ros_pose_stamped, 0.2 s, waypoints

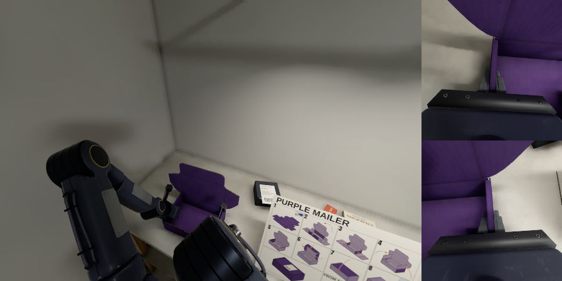R 420 109 27, 55 -2 -84, -5 -100 0, 9. L 432 344 26, 56 -2 -83, -5 -100 -1, 10. Base. Camera 53 29 761, 78 27 -57, 33 -95 0
right_pose: {position: {x: 0.4196, y: 0.1087, z: 0.0269}, orientation: {x: 0.958, y: -0.023, z: 0.286, w: 0.005}}
right_gripper: {position: 0.0092}
left_pose: {position: {x: 0.4319, y: 0.3436, z: 0.0263}, orientation: {x: 0.956, y: -0.026, z: 0.291, w: 0.004}}
left_gripper: {position: 0.0097}
base: {forward: 0.0000, left: 0.0000, turn_left: 0.000}

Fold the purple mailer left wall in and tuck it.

right_pose: {position: {x: 0.4195, y: 0.1061, z: 0.0258}, orientation: {x: 0.957, y: -0.022, z: 0.291, w: 0.005}}
right_gripper: {position: 0.0064}
left_pose: {position: {x: 0.4320, y: 0.3441, z: 0.0101}, orientation: {x: 0.954, y: -0.026, z: 0.297, w: 0.004}}
left_gripper: {position: 0.0278}
base: {forward: -0.0001, left: 0.0000, turn_left: 0.000}
